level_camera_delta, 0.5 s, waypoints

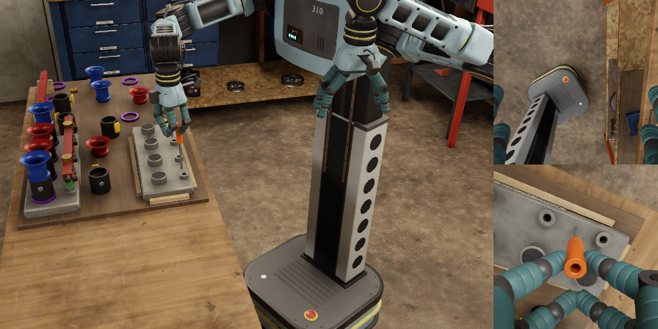R -185 684 1225, 1 100 1, 60 0 -80, 8, tips 19 -12 129, 19 12 129, -19 5 127, -19 -4 127. L 212 492 989, 0 100 0, -98 0 -18, 112, tips 19 66 131, 19 -66 131, -19 -66 131, -19 66 131. Base. Camera 1702, 0 54 84, 100 -1 0

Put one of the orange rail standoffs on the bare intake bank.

R499564500500500500492t500521489i500465476m500473481r500527480 L500500500500500500500 B500500500
